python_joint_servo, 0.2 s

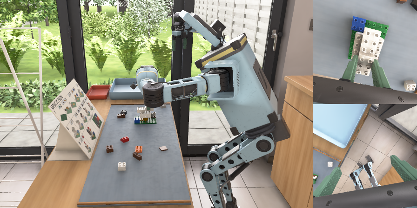R joints 153 55 -87 99 -67 115 -109, 459 -320 1111, 0 0 -100, -38 -93 0, 110. L joints 113 48 -80 115 87 -96 93, 467 211 857, -2 0 -100, 45 -89 -1, 31. Torso joints 337. Base. Camera -136 1547 1446, 36 -86 -36, -92 -38 0
right.servo_j([2.664, 0.967, -1.516, 1.723, -1.163, 2.004, -1.899])
right.gripper.move(0.110)
left.servo_j([1.977, 0.837, -1.400, 2.000, 1.525, -1.671, 1.616])
left.gripper.move(0.031)
torso.move(0.337)
base.move(0.000, 0.000, 0.000)

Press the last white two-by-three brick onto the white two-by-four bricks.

left.servo_j([1.973, 0.840, -1.401, 1.999, 1.520, -1.668, 1.612])
left.gripper.move(0.022)
